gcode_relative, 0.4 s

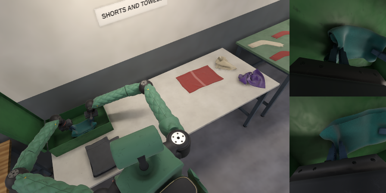R 867 77 50, 5 28 -96, 16 94 29, 10. L 898 249 51, -6 -28 -96, -17 -94 28, 9. Base. Camera -207 95 1317, 58 -33 -75, -60 -79 -11

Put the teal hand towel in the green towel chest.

T1 G91 G1 X-0.3 Y0.2 Z-18.7 A0.0 B0.1 C-0.4 S5.4
T2 G91 G1 X0.1 Y0.0 Z-19.6 A0.0 B0.0 C-0.2 S5.1
